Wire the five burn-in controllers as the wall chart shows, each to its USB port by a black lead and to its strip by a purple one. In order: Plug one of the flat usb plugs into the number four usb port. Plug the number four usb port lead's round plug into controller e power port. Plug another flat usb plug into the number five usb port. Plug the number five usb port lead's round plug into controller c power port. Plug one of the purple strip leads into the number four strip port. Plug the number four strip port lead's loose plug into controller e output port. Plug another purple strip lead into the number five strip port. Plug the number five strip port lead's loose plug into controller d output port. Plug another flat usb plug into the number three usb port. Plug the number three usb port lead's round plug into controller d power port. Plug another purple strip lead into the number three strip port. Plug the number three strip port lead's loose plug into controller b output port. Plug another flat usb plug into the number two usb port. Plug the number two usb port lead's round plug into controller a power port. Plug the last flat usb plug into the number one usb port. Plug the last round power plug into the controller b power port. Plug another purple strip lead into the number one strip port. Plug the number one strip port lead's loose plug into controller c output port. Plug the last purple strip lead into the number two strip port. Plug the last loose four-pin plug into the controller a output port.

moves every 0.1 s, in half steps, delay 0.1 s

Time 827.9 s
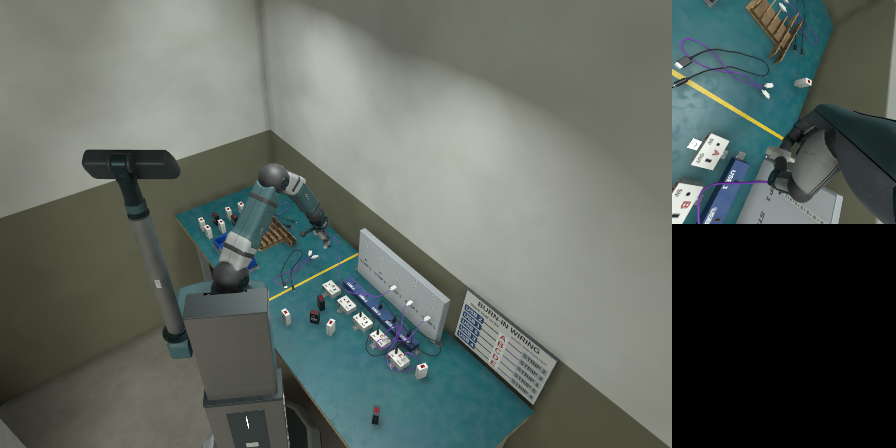C540 R500848616543586471479541589001t517532607i520552608m507545563e456721562

R551516403467496517500t500503498m500500499
R547518400468496519500
R543518400472496522500t500504497i501492494
R535518398474496524500
R529516399475496526500
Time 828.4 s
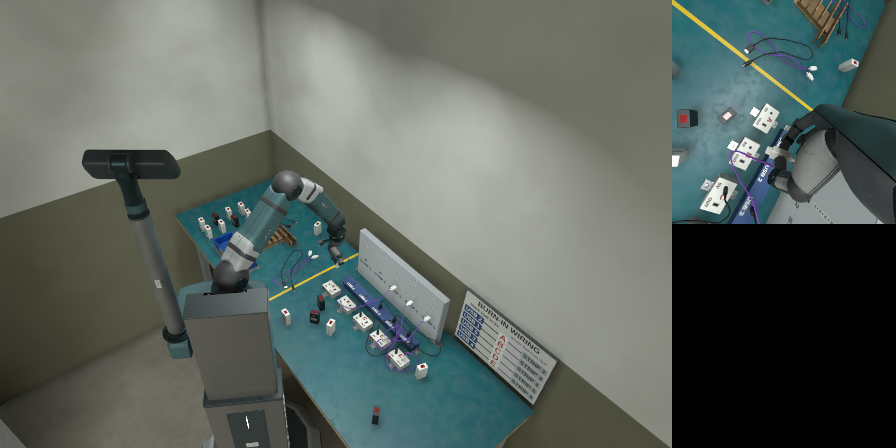C540 R511852590531581450467559574001t518533607i519552608m507545562e468726557

R523518400477496529500t500503497
R518518402479496531500
R512518405482496534500
R505518408484498534500
R499518411486498534500
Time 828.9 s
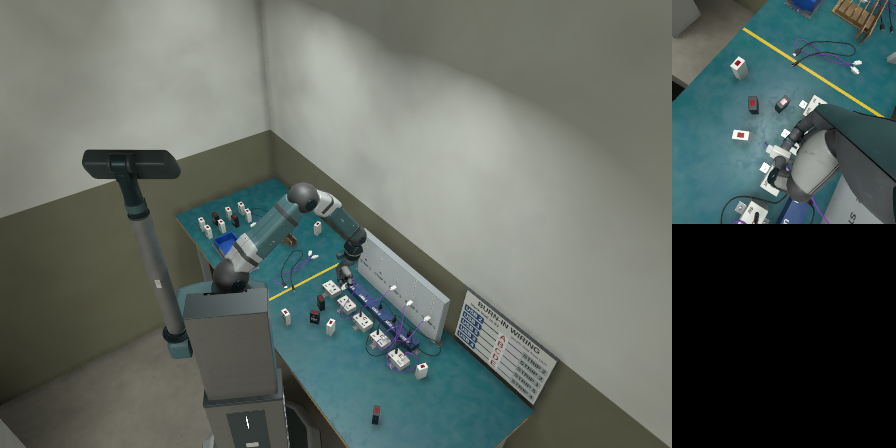C540 R515857563511576436448559561001t518533607i519552608m507545562e481734549

R496518414490498535500
R492518416492498535500
R487516419494500536500
R482516422498500536500
R480516426500500536500
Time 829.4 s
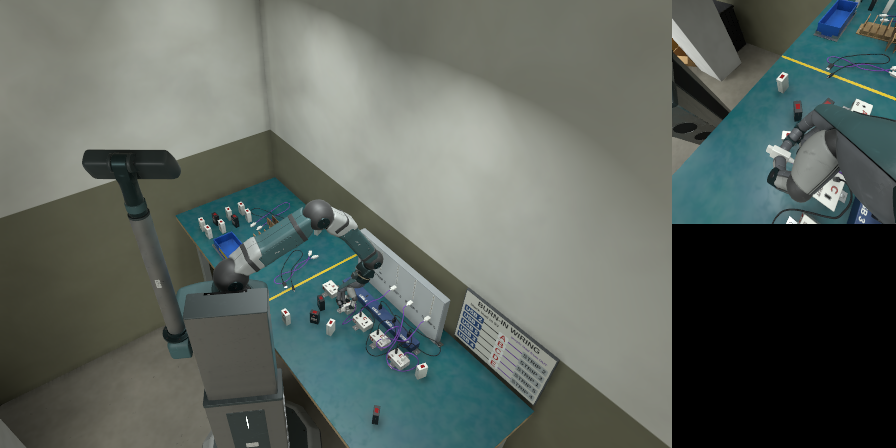C540 R512861539488572431430543557001t518533607i519552608m507545562e492744539

R478516427502500537500
R477516431504502535500
R472516435506504536500t499502498i502492495
R472518439509504534500
R472522449509504530500
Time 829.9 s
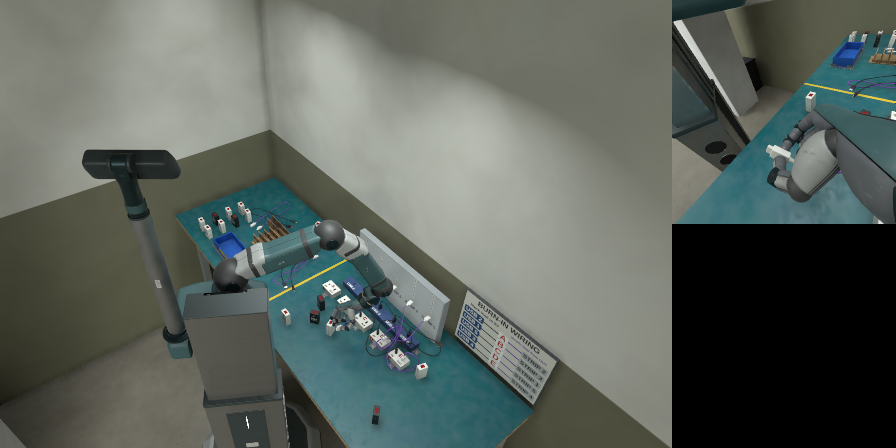C540 R505865520464567435421515560001t518533607i521552608m507545562e500756527

R476530460508504524500t499500499i498495497m500500501
R486546477506502515500m500500502
R493560491m500499503
R498566500500500502500m500499503
R500568502t500501499
